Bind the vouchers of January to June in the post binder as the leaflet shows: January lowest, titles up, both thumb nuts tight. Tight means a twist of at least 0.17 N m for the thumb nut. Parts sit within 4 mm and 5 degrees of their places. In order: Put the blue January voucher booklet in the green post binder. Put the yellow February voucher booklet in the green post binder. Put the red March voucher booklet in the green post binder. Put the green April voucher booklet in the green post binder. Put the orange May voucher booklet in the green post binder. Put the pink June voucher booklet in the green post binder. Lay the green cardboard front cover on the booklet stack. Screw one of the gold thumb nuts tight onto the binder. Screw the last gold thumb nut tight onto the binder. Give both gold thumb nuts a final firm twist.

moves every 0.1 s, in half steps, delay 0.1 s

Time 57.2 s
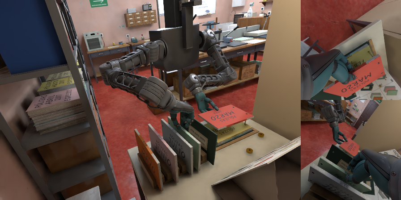C526 R518597386504600502591496541015t515532625i524562625m507562625r490541566e445551444 L573619436542506410506400496004t515467624i521448626m505448625r488449622e622605525

L500504500
L500502500498500502500
hold
hold
L500502500
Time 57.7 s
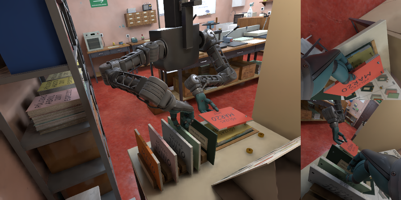C526 R518597386504600502591496541015t515532625i524562625m507562625r490541566e445551444 L573620436542506409509400498004t515467624i521448626m505448625r488449622e623606526

L500506500498500502500
L500512500498500506500
L500518498498500508500
L500520498500498508500
L500518498500498510500
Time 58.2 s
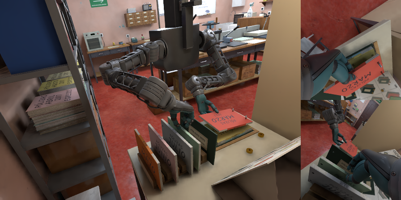C526 R518597386504600502591496541015t515532625i524562625m507562625r490541566e445551444 L573624436542507410514401499004t515467624i521448626m505448625r488449622e623607528

R500502500 L500516500502500510500
R500508500 L500514500508502508500
R500514500 L500510500516502506500
R500516498 L500506498522500506500
R500518498 L500502498526500504500
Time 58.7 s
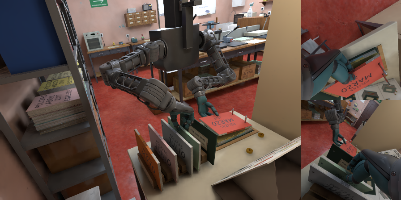C526 R518599386503600502591496541015t515532625i524562625m507562625r490541566e445551444 L573627436541520411521403488004t514467624i521449626m505447626r488447622e622607528

R500518500 L500502498528502504500t504463482i498524488r501509495
R500516502 L500504498528502504500
R500514502 L500504500526502504500e492486476
R500510500 L500506500520502502500e502482478
R500506500 L500506500514502500500
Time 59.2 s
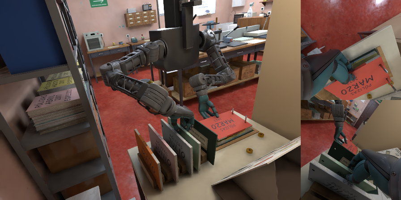C526 R518603386504600502591496541015t515532625i524562625m507562625r490541566e445552444 L573628435539541417523409466004t514467624i521449626m504447626r488446623e620604522

Rt500499500 L500506502508500500500t506463482m500505497e504490490
R498502502
hold
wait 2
Rt500505500i500496500m499495500 L502506500502500502500t504472489i498518492m500504498r501508496
L502504500504500504500t501490497i500506498m500501499r500503499e510490494
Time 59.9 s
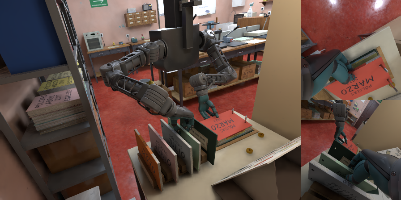C526 R518603386503600502591496541015t515532625i524562625m507562625r490541566e445552444 L573628435539542418523410464004t514467624i521449626m504447626r488446623e620602521

Rt500505500i500496500m500495500 L502500500506500504500t500501500i499499500m500499500r500499500e514482488
Rt500503500i500496500m500495500 L504494498508500504500t500503500i499497500m500496500r500497500e510482486
Rt500500499i500495500m500501500 L504490498510500506500t500504500i500495500m500495500r500495500
Rt500507498i499498499m500497499 L504488498512502506500t501514500i500481499m500480501r500485499e492500498
Rt502519493i498494497m499493496r500500498 L502488500512502506500t501515500i500475497m501481499r500476499
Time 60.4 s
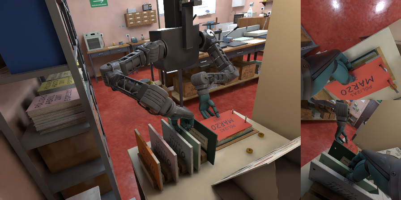C526 R518603386503600502591496541008t515534625i524557626m506558626r490541566e445552444 L573627435537549421527413458014t514471624i522443626m504442627r487440623e622599518

R500500500t503529488i497489495m499487494r500500497 L500492504512500506500t501508500i499476496m500482497r500480498
R500496500t504530486i498487494m499486492 L498496506510500506500i499492499r501489496
R500488500r500500497 L496500510508500504500r500502499
R500470500t504528487i498486494r500500497 L494500516502500500500i500504502r500506500
R500452498m499486493 L490494522498500498500i500504501m500503501
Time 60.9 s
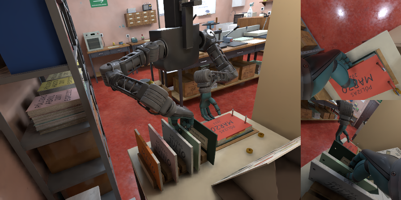C526 R518602386503600502591496541004t515538624i524557625m506557625r490541562e445552444 L573626437534558426530419450045t515481624i520422624m504421624r488420620e620599518

R500428498r500501497 L488488530494500496500m500504501r500503501
R500408500 L484480534490500496500m500504501
R500392500e506472492 L484476534484500492500
R502388500502502500500r500501497 L486476528482500488500
R506392502502506502500 L488474518476500486500
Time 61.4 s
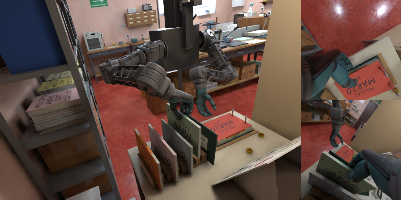C526 R518577386504600502591496541004t515538624i524557625m506557625r490542558e446546443 L569620446537547420524412460041t515481624i521426625m504425625r488425622e622601520

R514406506502510506500 L488472510472500484500
R530432514506520510500 L490474506470500482500
R546458520508532516500 L490474504470500480500
R556478526510542522500 L490474504468502480500
R562488530512546524500 L490474504468502480500
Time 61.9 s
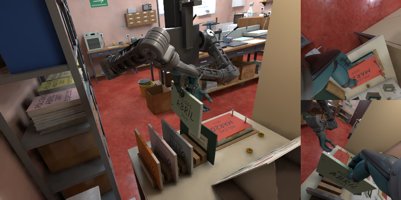C526 R525561389495600507597503524004t515538624i524557625m506557625r490542556e451543440 L567613447542520412510402482041t515481624i521426625m504425625r488425622e623598518

R566494530512548524500 L492474504470502480500e498492492
R566494530512548524500 L492474504470500480500e492502498
R564494530512550524500e538480482 L490474502468500480500e488510504
R564492530512550524500 L490474502468502480500e488512508
R564492528512548524500 L492474502470502480500e490512508
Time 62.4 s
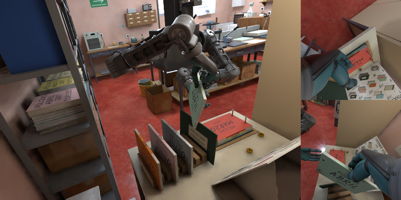C526 R541560398479595524595525482004t515538624i524557625m506557625r490542556e460539435 L564604447541487410492401511041t515481624i521426625m504425625r488425622e621598518

R564494530512548524500 L494474502470502480500e492512508
R564494530512548526500 L494474502468500480500e492512508
R562494530512548526500 L492474502468500480500e492512510
R562494528512548524500 L492474498470502480500e494512510
R560496528512550524500 L496472496472502482500e496510510
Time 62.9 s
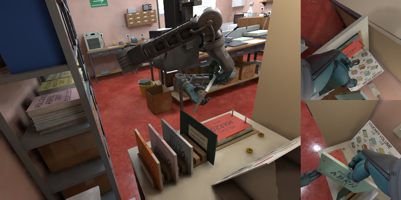C526 R558558406473585545571549449004t515538624i524557625m506557625r490542556e476534430 L562596448535455418475411538041t515481624i521426625m504425625r488425622e619601520

R558494528512546524500 L500470488478500486500e496510510
R554494526510542522500 L506470478484500490500e496510510
R540496518508532516500 L510470470e496512510
R524498510506520510500 L512472468e496512510
R510498506 L510478472e496504504
